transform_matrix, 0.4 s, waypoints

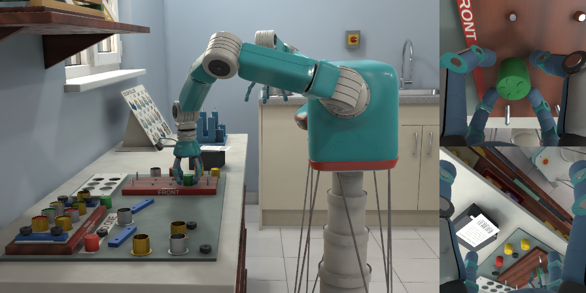R 281 -265 258, 0 0 -100, 0 100 0, 126, tips 0 -73 123, 72 0 123, 0 72 123, -72 0 123. L 495 124 49, 0 0 -100, 79 -62 0, 48, tips 0 31 123, 31 0 123, 0 -31 123, -31 0 123. Base. Camera 142 1600 457, 16 -97 -20, -99 -16 -2
right matrix: -1.000 0.000 -0.002 0.281 0.000 1.000 0.000 -0.265 0.002 0.000 -1.000 0.258; gripper: 0.126; thumb: 0.000 -0.073 0.123; index: 0.072 0.000 0.123; middle: 0.000 0.072 0.123; ring: -0.072 0.000 0.123
left matrix: 0.615 0.788 0.000 0.495 0.788 -0.615 -0.004 0.124 -0.003 0.002 -1.000 0.049; gripper: 0.048; thumb: 0.000 0.031 0.123; index: 0.031 0.000 0.123; middle: 0.000 -0.031 0.123; ring: -0.031 0.000 0.123
base: 0.000 0.000 0.000

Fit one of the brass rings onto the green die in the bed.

right matrix: -1.000 0.000 -0.001 0.281 0.000 1.000 0.000 -0.265 0.001 0.000 -1.000 0.258
left matrix: 0.615 0.788 0.000 0.493 0.788 -0.615 -0.004 0.136 -0.003 0.002 -1.000 0.073; gripper: 0.050; ring: -0.032 0.000 0.123
